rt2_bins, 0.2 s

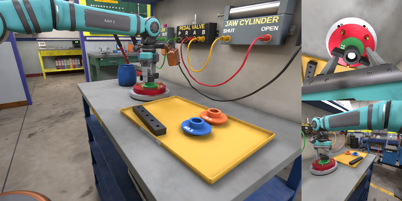R 779 180 91, 1 0 -100, 71 70 1, 85. Camera 503 -564 262, 33 88 -34, 93 -36 0

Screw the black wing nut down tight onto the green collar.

0 128 128 128 128 128 128 58
